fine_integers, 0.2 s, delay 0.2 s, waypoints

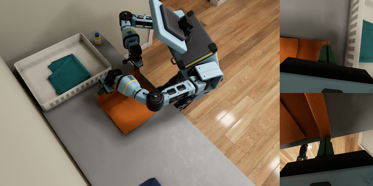R 373 -105 104, -8 -6 -99, 38 -93 2, 2. L 676 36 106, 53 -2 -85, 27 -94 19, 4. Base. Camera 735 841 1367, -22 -49 -84, -95 31 6
37271,-10478,10435,30406,5921,-1434,246,67588,3574,10597,28763,4796,8114,396,0,0,0

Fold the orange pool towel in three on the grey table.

36036,-8377,12617,30673,6053,-1244,128,66365,5628,11845,28182,5100,7748,236,0,13,7
